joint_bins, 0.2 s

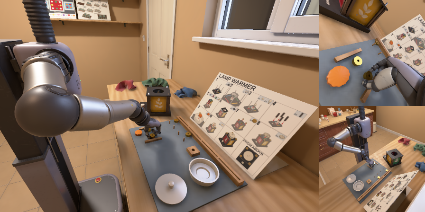R joints 100 82 49 131 -148 -43 65, 404 -207 21, 0 0 -100, 98 20 0, 14, tips 13 21 104, 13 58 105, 5 37 63, -8 34 56. Torso joints 821. Base. Camera 232 -715 458, 33 82 -47, 93 -36 2

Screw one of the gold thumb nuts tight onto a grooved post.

133 132 130 132 137 124 121 26 128 130 128 128 125 128 128 128 128 128 128 128 128 128 128 128
